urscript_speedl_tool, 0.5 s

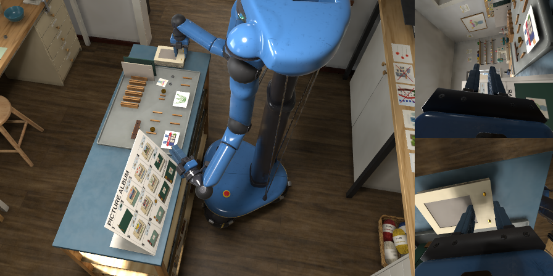R -137 1458 1488, 0 100 1, 99 0 -15, 43. L -138 1379 825, -59 -18 79, -39 92 -8, 22. Base. Camera 1510, 0 84 54, 100 -1 0

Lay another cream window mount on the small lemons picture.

speedl(in_tool([-0.001, 0.000, 0.031, 0.00, 0.00, 0.00]), a=5) # right
rq_move(103) # right
speedl(in_tool([0.000, 0.000, 0.000, 0.00, 0.00, 0.00]), a=5) # left
rq_move(195) # left
set_base([0.000, 0.000, 0.000])
